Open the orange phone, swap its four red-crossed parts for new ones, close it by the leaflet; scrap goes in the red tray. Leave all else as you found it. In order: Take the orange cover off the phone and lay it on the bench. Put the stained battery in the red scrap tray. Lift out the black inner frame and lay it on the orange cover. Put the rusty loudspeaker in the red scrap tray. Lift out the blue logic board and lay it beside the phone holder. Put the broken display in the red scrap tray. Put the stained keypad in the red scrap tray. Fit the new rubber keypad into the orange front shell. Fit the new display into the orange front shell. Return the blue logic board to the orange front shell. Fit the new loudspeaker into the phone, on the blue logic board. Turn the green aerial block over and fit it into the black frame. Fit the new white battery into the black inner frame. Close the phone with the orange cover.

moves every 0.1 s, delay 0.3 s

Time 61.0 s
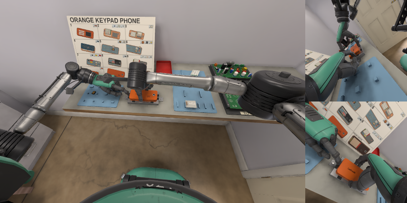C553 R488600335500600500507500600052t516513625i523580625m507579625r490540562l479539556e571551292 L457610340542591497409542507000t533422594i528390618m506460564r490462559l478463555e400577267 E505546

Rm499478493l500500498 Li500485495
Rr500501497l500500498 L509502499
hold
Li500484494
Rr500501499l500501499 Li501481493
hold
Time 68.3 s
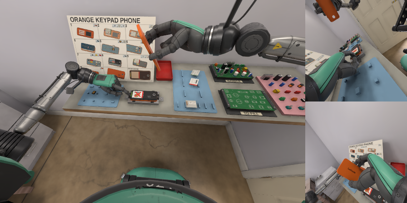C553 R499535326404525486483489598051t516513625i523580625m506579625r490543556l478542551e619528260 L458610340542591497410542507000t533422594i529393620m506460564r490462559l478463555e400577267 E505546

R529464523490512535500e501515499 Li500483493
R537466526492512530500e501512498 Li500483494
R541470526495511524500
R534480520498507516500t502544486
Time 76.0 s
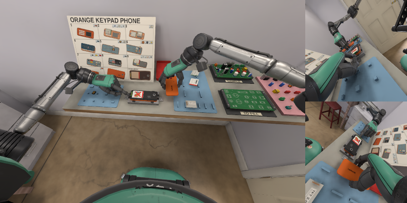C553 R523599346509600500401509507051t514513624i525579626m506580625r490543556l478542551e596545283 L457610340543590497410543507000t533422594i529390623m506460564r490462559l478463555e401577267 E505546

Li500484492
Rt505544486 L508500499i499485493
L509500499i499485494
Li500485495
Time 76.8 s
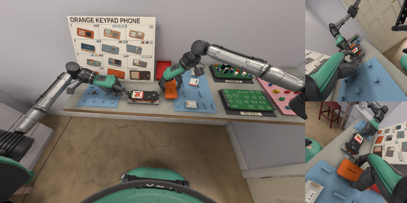C553 R523602346509600500401509508051t514513624i525579626m506580625r490543556l478542551e596546283 L458610340542591497409542507000t533422594i529392619m506460564r490462559l478463555e401577267 E505546

hold
Li500483493
Rt506544486i497479496 L509503500i500483494
Li500483494
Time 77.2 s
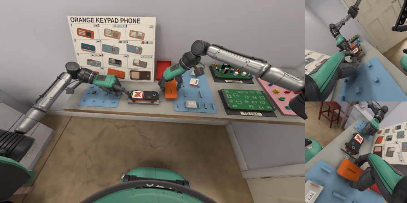C553 R523602346509600500401509508051t514513624i525579626m506580625r490543556l478542551e596546283 L458610340542590497410543507000t533422594i528393621m506460564r490462559l478463555e401577267 E505546

R501500500
Li500481491
hold
L509504499
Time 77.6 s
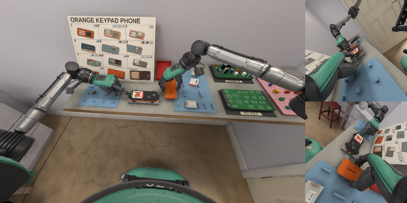C553 R523602346509600500401509508051t516513625i523580625m506579625r490543556l478542551e596546283 L458609341543590497410543507000t533422594i529393623m506460564r490462559l478463555e401577267 E505546

hold
Li500481490
R502501500500499500500 L510503500i500480490
R502503500500498500500 L509503500
R502505500499498501500 Li500479489
R502505500 Li500482490
R502505500 Li500484491
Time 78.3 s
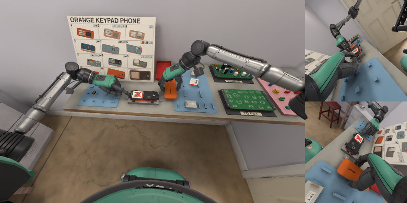C553 R523603346509600500401509507051t516513625i523580626m506579625r490543556l478542551e595547283 L457610341543590497410543507000t533422594i529392622m506460564r490462559l478463555e401577267 E505546

R503505500 L510502499i499485492
R503500500t503544486 Li500481488
hold
Li500480487
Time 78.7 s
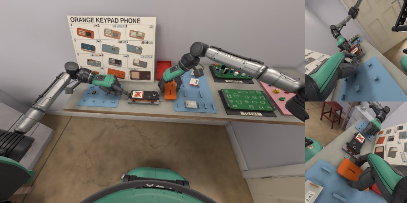C553 R522604345508600499400508505051t516513625i523580625m506579625r490543556l478542551e595548283 L457610341543590497410543507000t533422594i529390623m506460564r490462559l478463555e401577267 E505546

Li500481487
L511501499i500483489
Li500488491
Li500486489
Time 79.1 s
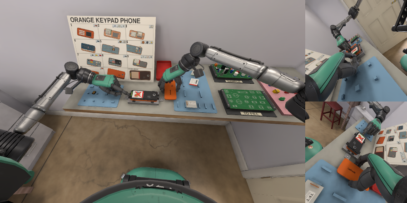C553 R523604345509600499401509505051t516513625i523580625m506579625r490543556l478542551e595548283 L457610340543590497410543507000t533422594i529388622m506460564r490462559l478463555e401577267 E505546

R503502500501500500500 Li500485489
R502504500501500499500t502544486i499478496 L507501500i500486491
R501500500500500500500 L507501500i500484492
Li500485493
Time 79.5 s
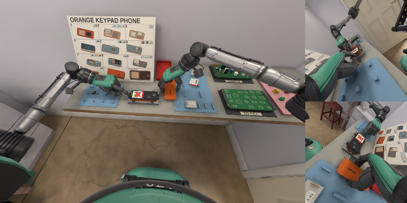C553 R522604345509600499401509505051t516513625i523580625m506579625r490543556l478542551e595548283 L457610340542591497410542507000t533422594i528392620m506460564r490462559l478463555e400577267 E505546

R502500500500500500500 Li501485495
hold
hold
Li500485495
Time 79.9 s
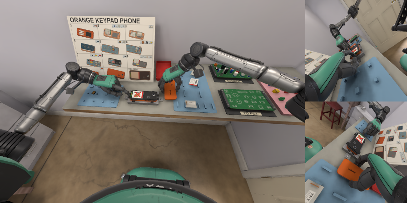C553 R522604345509600500401509505051t514513624i524579626m506580625r490543556l478542551e595548283 L458610340541591497409542507000t533422594i529391617m506460564r490462559l478463555e400577267 E505546

Rt503540489i498481497m499480494 Li500485495
Rt501519497i499491499m500490498 L508501499i500485495
Rt500499500i500501500m500500501 L509502499i500485495
Rt500499500m500501500 Li500485495
R502500500500500500500t500499500i500502500m500502500 L509502500i500486495
R502501500t500499500i500502500m500502500 Li500486495
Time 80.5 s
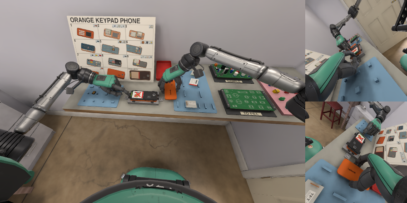C553 R522604345509600500401509505053t514512624i524580626m506580626r490543556l478542551e595548283 L458610340542591497410542507000t533422594i529392620m506460564r490462559l478463555e401577267 E505546

Rt500498500i500504500m500504500
R502501500500500500500t501492500i500508500m500510500r500500503l500500503 Li500484494
Rt501495500m500511500r500499504l500499503 Li500482492
Rt501498500i500506500m500510500r500498507l501498506
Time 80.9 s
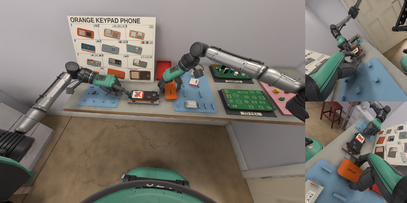C553 R522604345509600500401509505058t514509625i524582626m506582626r490543556l478542551e595548283 L458609341542590497410543507000t533422594i529393622m506460564r490462559l478463555e401577267 E505546

Rt500502500m500507500r500499504l500499503 Li500480490
Rm500505500r500500504l500500503 Li500482492
Ri499500500r500500502l500500502
Rt500501500r500500502 Li500484492
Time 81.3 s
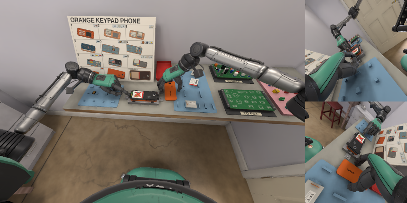C553 R523604345509600500401509505071t515504625i524590626m506590625r490541561l478540556e595547283 L458609341543590497410543507000t533422594i529393623m506460564r490462559l478463555e401577267 E505546

R502501500i500499500m501501500r500500502 L509503499i500481490
Rr500500502l501500501 Li500481489
Rm501500500r500499501 Li500481489
Li500481489
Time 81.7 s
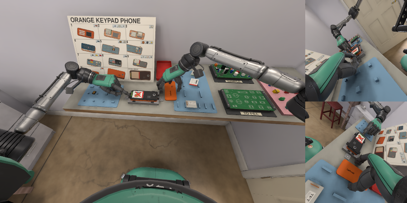C553 R522604345509600500401509506070t515506625i524590626m506593625r490541565l478540558e595547283 L457609340543590497410543507000t533422594i529391623m506460564r490462559l478463555e401577267 E505546

Rm500499500l500499501
Rm500499500 L510502500i500482488
Rm500498501 Li500482488
Li500482488
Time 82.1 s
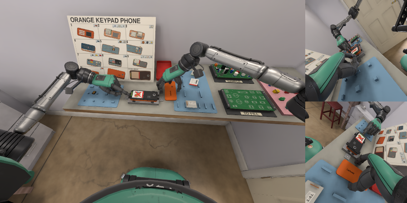C553 R522604345509600500401509505070t515506625i524590626m507592625r490540566l479539560e595547283 L457610341543590497410543507000t533422594i529390622m506460564r490462559l478463555e401577267 E505546

L509502499i500483488
Ri500499500m500498500 Li500485490
Ri500497500m500497500 Li500485489
Li500484490
L508500500i501481489
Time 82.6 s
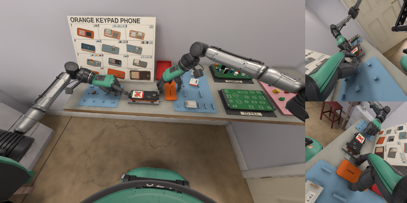C553 R522604345509600500401509505069t515506625i524590626m507591625r490540566l479539560e595547283 L457610340542591497410542507000t533422594i528390620m506460564r490462559l478463555e401577267 E505546

Rm499498500 L509500500i500485493
L509500500i500486495
R502497500
R502492500 L509501500i500485495
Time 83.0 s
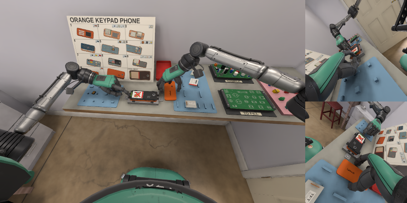C553 R522604345509600500401509505067t515506625i524587626m507590625r490540566l479539560e595547283 L458610340541591497409542507000t533422594i529390618m506460564r490462559l478463555e401577267 E505546

R502486501
R502485501m501499500 L509502499
R502489500 Li500480492
Li500484494
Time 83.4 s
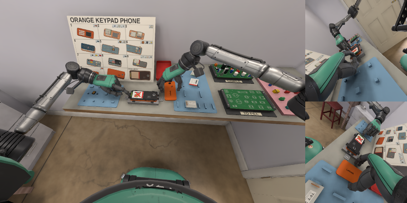C553 R522601345509600500401509505066t515506625i524587626m506588625r490540566l479539560e595546283 L458610341542591497410542507000t533422594i529392619m506460564r490462559l478463555e401577267 E505546

Rm500499500 Li500481493
Li500483493
Li500483493
Rt500499500i499502500m500498500
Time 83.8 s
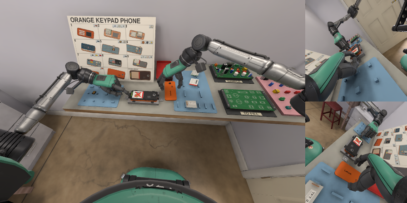C553 R522598345509600500401509505066t515506625i524587626m507587625r490540566l479539560e596545283 L458610340542591497410542507000t533422594i529392621m506460564r490462559l478463555e401577267 E505546

Rt500495500i497507500m499484494
Rt500488500i494513500m498466478
Rt500484499i493515499m499462462
Rt500487498i494511498m501474461
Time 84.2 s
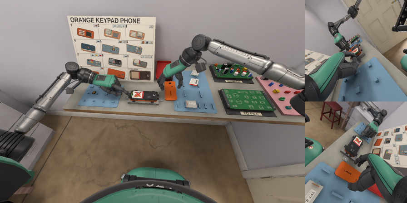C553 R522598345509600500401509505066t515505625i523589626m506582624r490540566l479539560e596545283 L458610340543590497410543507000t533422594i528393622m506460564r490462559l478463555e401577267 E505546

Li501482492
Rt500497499
Rm500499494 Li501481491
Rm500501495 Li501480490
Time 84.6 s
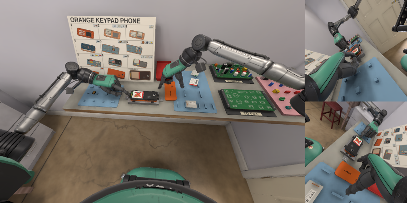C553 R522598345509600500401509505070t515489623i515605624m506543580r490540566l479539560e596545283 L458610340543590497410543507000t533422594i528393622m506460564r490462559l478463555e401577267 E505546

Rt500504501i500499500
R500496500500503500500t500512502i500494502 Li501479490
R497491499500507501500t500515501i500489502 L509503500
R493491498500511501500t500514496i500485498 Li500479489
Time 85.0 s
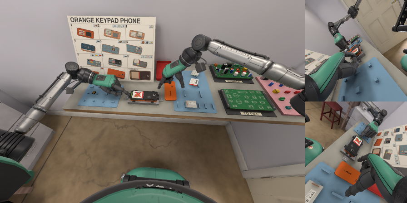C553 R522598345509600500401509505071t515488623i515605624m506544574r490540566l479539560e596545283 L458610340543590497410543507000t533422594i529392622m506460564r490462559l478463555e401577267 E505546

R491495497500514501500t500511491 Li500484491
R488499496501516501500t501512484i500491490 L511502499i499485492
R487500496501518502500t501509486i501490484 L510502499i500480488
R487499496501519502500t500505491i501491486e502494500
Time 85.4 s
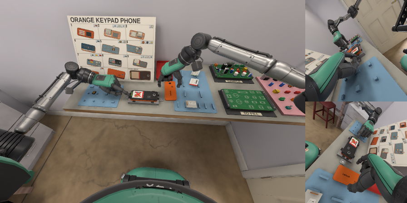C553 R519595344509600499403509520045t515507621i515589623m506544574r490540566l479539560e597544282 L457610341543590497410543507000t533422594i529390623m506460564r490462559l478463555e401577267 E505546

R487499497500518501500t500502497i500496493e499493502
R487499497500518501500t500503499i500498500e497494503 L510502499i500480487
R487500496501518502500t500500499i500500499 L509501499
R487499496501518502500i500499499 Li500481487
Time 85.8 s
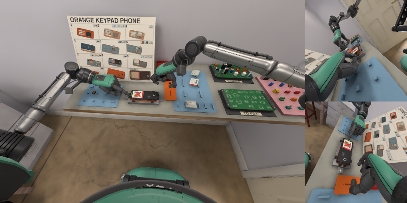C553 R512595343507600498411507546030t516516607i516578608m506544574r490540566l479539560e597542283 L457610341543590497410543507000t533422594i529390622m506460564r490462559l478463555e401577267 E505546

R487500495500519501500t500499500i500500499 Li500482488
R486500495500519501500 Li500484488
R486500496501518501500 Li500484489
R487500496501518500500 Li500484489
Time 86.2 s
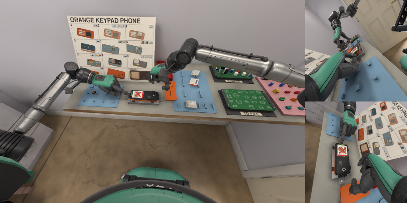C553 R504595341504600496430505571029t516516607i516577607m506544574r490540566l479539560e595541284 L457610340542591497410542507000t533422594i529388622m506460564r490462559l478463555e401577267 E505546

R487500496501518500500 Li500485491
R486500496502518501500 L508501500i500485491
R485500496502519501500e481500509 Li500484491
R485500495501519501500 L508500500i500485493
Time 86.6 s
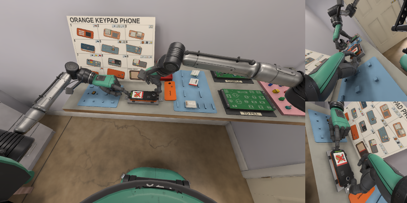C553 R498595339503600497448504585029t516516607i516577608m506544574r490540566l479539560e589541287 L457610340542591497409542507000t533422594i529390619m506460564r490462559l478463555e400577267 E505546

R486501495501518500500 L509500500i500485494
R486501496501518500500 Li500485495
R486501496501518500500 L509500499
R487502496501517500500 L509501499i500484495
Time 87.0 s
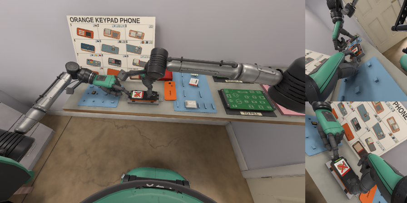C553 R491595337501600498474502596029t516516607i516577608m506544574r490540566l479539560e580542291 L458610340541591497409542507000t533422594i529391618m506460564r490462559l478463555e401577267 E505546

R490504497501515500500 Li500484495
R493507498501511501500
R496509498501508501500 Li500485495
R498508499 L510503500
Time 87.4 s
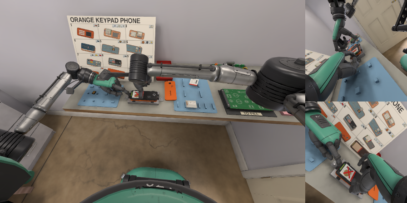C553 R485596336500600499499501600029t516516607i516577608m506544574r490540566l479539560e570544294 L458610340542591497410542507000t533422594i529392620m506460564r490462559l478463555e401577267 E505546

R500504500500502500500
Li500482492
Li500481491
L509503499i500480491
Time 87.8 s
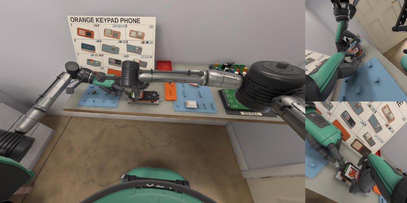C553 R482599335500600500507500600029t516516607i516577608m506544574r490540566l479539560e566546294 L458609341543590497410543507000t533422594i529393622m506460564r490462559l478463555e401577267 E505546

hold
hold
hold
L510503500i500482491
hold
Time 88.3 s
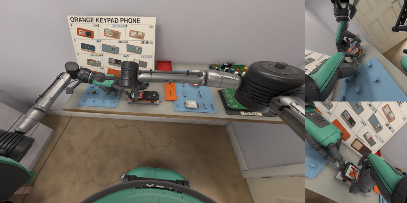C553 R482599335500600500507500600029t516516607i516577608m506544574r490540566l479539560e566546294 L457609340543590497410543507000t533422594i529391623m506460564r490462559l478463555e401577267 E505546

Re500496501 L509502500i500481489
R504499500 Li500484491
Li500481489
R503500500
L510502499
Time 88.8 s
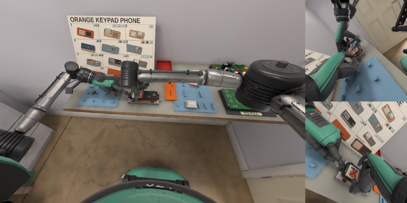C553 R483599335500600500507500600029t516516607i516577608m506544574r490540566l479539560e566545294 L457609340543590497410543507000t533422594i529390623m506460564r490462559l478463555e401577267 E505546

Li500481488
R502503500 L509502499i500482488
R502506500 Li500482488
R502506499 Li500482488
Li500484488
R502500500 Li500485489
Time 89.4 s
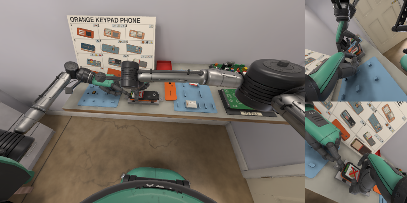C553 R483600335500600500507500600029t516516607i516577608m506544574r490540566l479539560e566546294 L457610340543590497410543507000t533422594i529389622m506460564r490462559l478463555e401577267 E505546

Li499489491
L508500500i500486492
L508500500
Li500485494
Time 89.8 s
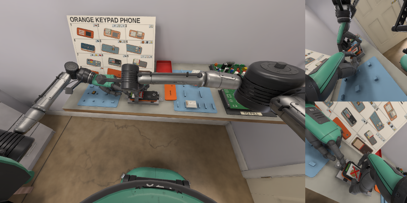C553 R482601335500600500507500600029t516516607i516577608m506544574r490540566l479539560e566546294 L457610340542591497410542507000t533422594i529390619m506460564r490462559l478463555e400577267 E505546

R500500500 L509501500
R500500500 Li500485495
hold
L509502499
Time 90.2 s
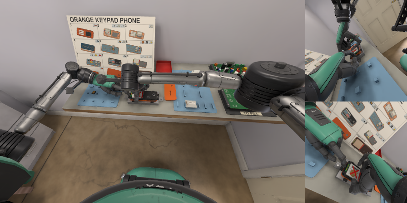C553 R482601335500600500507500600029t516516607i516577608m506544574r490540566l479539560e566546294 L458610340542591497409542507000t533422594i529391618m506460564r490462559l478463555e401577267 E505546

L510502499i500481492
R502500500500500500500 Li500481492
R503501501 Li500482493
R504503501
R504504501
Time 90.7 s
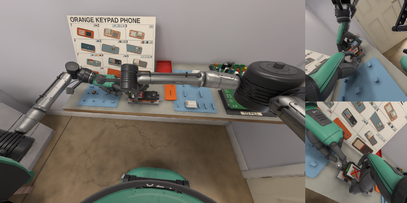C553 R482601335500600500507500600029t516516607i516577608m506544574r490540566l479539560e565546294 L458610340542591497410542507000t533422594i528392620m506460564r490462559l478463555e401577267 E505546

R503503500 Li500484493
R503503500 L509503500i500484493
R503503500 Li500483493
hold
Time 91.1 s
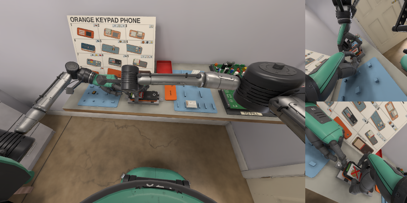C553 R482602335500600500507500600029t516516607i516577608m506544574r490540566l479539560e566547294 L458609340543590497410543507000t533422594i528393621m506460564r490462559l478463555e401577267 E505546

R503500500
Li500482493
hold
R502500501
Li500483492
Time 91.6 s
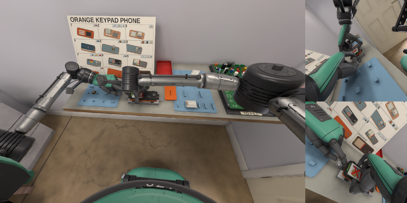C553 R483603335500600500507500600029t516516607i516577607m506544574r490540566l479539560e566547294 L458609340543590497410543507000t533422594i528392622m506460564r490462559l478463555e401577267 E505546

hold
Rt500504499i500496500
Rt501505499i501495500 Li500482491
Rt501505500 L509503500
R503500500t501503500i501495500
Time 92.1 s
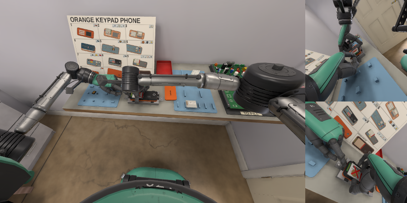C553 R483603335500600500507500600029t516516607i516577607m506544574r490540566l479539560e566547294 L458609340543590497410543507000t533422594i529392623m506460564r490462559l478463555e401577267 E505546

Rt500499500i500499500 Li500482491
Rt499502500i500496499m500500498r500500499l500501498 Li500481491
Ri500497499m501500497r500500497
Rt500504499i500496499l501500497 Li500481490
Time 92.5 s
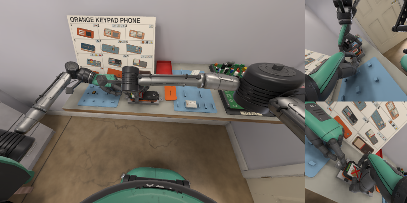C553 R483603335500600500507500600023t517520606i517573608m506544574r490540566l479539560e566547294 L457609340543590497410543508000t533422594i529392622m506460564r490462559l478463555e401577267 E505546

Rm500500497l501500498 L510502499i499486492
Rr500501498 Li500481489
Rm500500498l500501498 L509502500
Rt500505499i501495499m500500498r500501498 Li500480488
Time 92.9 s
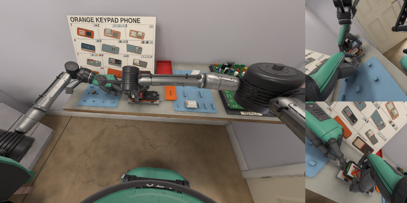C553 R483603335500600500507500600023t516520606i517572607m507544571r490540563l479539557e566547294 L457609341543590497410543507000t533422594i529391623m506460564r490462559l478463555e401577267 E505546

Li500481488
Ri501494498m500500498r500501498l500500499 Li500481488
Rt501506498i501493498m500500498l500500498 Li500481487
R502500501 Li500482488
R503498501t500508498i501492498m500500498r500501498l500501498 Li500484488
R503494501 Li500485489
R505487502t500510498i501490497m500501498r499501498 Li500487490
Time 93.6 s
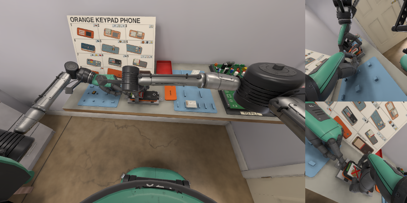C553 R483602335500600500507500600023t517520606i517572607m506544567r490542560l478540554e566547294 L457610341542591497410542507000t533422594i529390623m506460564r490462559l478463555e401577267 E505546

R510481504
R519479509
R528481516t501511496i502490496m500500498r500500498l500500499 L508501499
R537489522 L509501500i500486495
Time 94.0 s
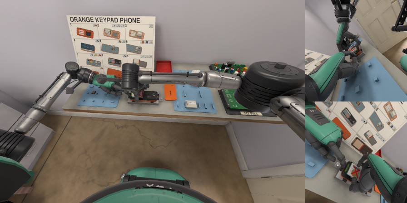C553 R483599336500600500507500600023t517520607i517572608m506545565r490543558l478541552e567545294 L457610340542591497410542508000t533422594i529391619m506460564r490462559l478463555e401577267 E505546

R543495526e530492493 L509501500i500485495
R545498528 Li500486495
R543499531 L509502499i500484495
R538500536 Li500480492
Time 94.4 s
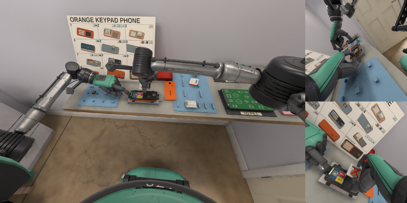C553 R496592343500600500507500600023t517520607i517572608m506545563r490543556l478541551e579542292 L458610340542591497410542507000t533422594i529392619m506460564r490462559l478463555e401577267 E505546

R532500541 Li500483494
R525501545 Li500482493
R519503548e486497506
R514506549 Li500483493
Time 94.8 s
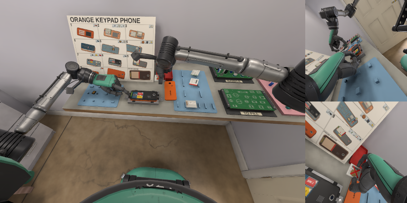C553 R513592358500600500507500600023t517520607i517572608m506545563r490543556l478541551e586541289 L458609340542591497410542507000t533422594i528392621m506460564r490462559l478463555e401577267 E505546

R511512545 Li500483493
R509522535
R507526524 Li500482492
R504523513 L509503500
